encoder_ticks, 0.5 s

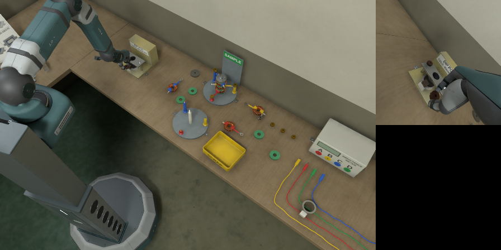R joints 3 74 95 -27 0, 615 -13 110, 1 0 -100, 100 -5 1, 11, tips 15 28 124, 15 62 126, 7 45 63. Torso joints 937. Base. Camera -320 -703 1279, 49 19 -85, 29 -95 -5
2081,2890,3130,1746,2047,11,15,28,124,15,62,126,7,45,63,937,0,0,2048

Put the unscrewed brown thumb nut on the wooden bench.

2070,3030,3025,1715,2047,0,16,39,121,17,48,121,7,45,63,937,0,0,2048
